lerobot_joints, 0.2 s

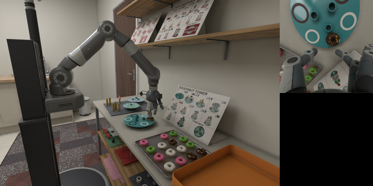R joints 9 41 -11 99 -2 48 -72, 600 -175 853, 0 0 -100, 84 54 0, 57, tips 0 -41 176, 30 121 161, 0 40 178, -30 121 161. Torso joints 740. Base. Camera 52 -991 1246, 46 85 -24, 88 -48 0
{"j1.pos": 9.3, "j2.pos": 40.7, "j3.pos": -11.2, "j4.pos": 99.0, "j5.pos": -1.8, "j6.pos": 48.1, "j7.pos": -71.6, "grip.pos": 38, "thumb_x.pos": 0.0, "thumb_y.pos": -41.1, "thumb_z.pos": 175.9, "index_x.pos": 30.3, "index_y.pos": 120.5, "index_z.pos": 160.7, "middle_x.pos": 0.0, "middle_y.pos": 39.5, "middle_z.pos": 178.1, "ring_x.pos": -30.3, "ring_y.pos": 120.6, "ring_z.pos": 160.7, "t1.pos": 740.0, "forward.pos": 0.0, "left.pos": 0.0, "turn_left.pos": 0.0}

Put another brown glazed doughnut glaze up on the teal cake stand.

{"j1.pos": 14.6, "j2.pos": 41.7, "j3.pos": -11.5, "j4.pos": 96.1, "j5.pos": -1.8, "j6.pos": 50.7, "j7.pos": -80.6, "grip.pos": 38, "thumb_x.pos": 0.0, "thumb_y.pos": -41.3, "thumb_z.pos": 175.7, "index_x.pos": 30.3, "index_y.pos": 124.4, "index_z.pos": 156.9, "middle_x.pos": 0.0, "middle_y.pos": 39.2, "middle_z.pos": 178.0, "ring_x.pos": -30.3, "ring_y.pos": 125.0, "ring_z.pos": 156.4, "t1.pos": 740.6, "forward.pos": 0.0, "left.pos": 0.0, "turn_left.pos": 0.0}
